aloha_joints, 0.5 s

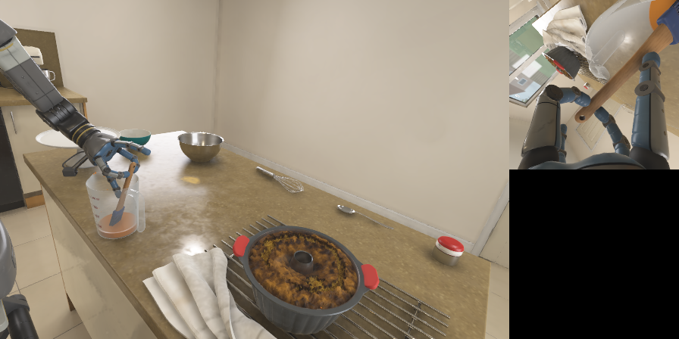R joints -28 20 127 -72 64 52, 378 -30 1086, 40 -75 -52, 88 48 -1, 12, tips 0 -16 110, 84 0 118, 0 10 110, -75 0 122. Torso joints 297. Camera 110 -634 1384, 71 58 -39, 67 -74 10
[-0.486, 0.343, 2.219, -1.250, 1.113, 0.905, 0.10, 0.000, -0.016, 0.110, 0.084, 0.000, 0.118, 0.000, 0.010, 0.110, -0.075, 0.000, 0.122, 0.297]

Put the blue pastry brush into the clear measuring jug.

[-0.488, 0.345, 2.224, -1.259, 1.116, 0.918, 0.18, 0.000, -0.022, 0.111, 0.085, 0.000, 0.117, 0.000, 0.017, 0.110, -0.076, 0.000, 0.121, 0.297]
